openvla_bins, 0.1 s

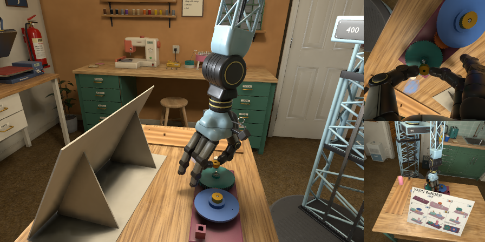R 98 128 674, -2 91 41, -86 20 -48, 20, tips 0 -23 158, 30 94 176, 0 20 160, -30 95 176. Camera 463, 2 -91 -40

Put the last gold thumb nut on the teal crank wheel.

129 130 128 128 128 128 9 128 128 128 128 128 128 128 128 128 128 128 128
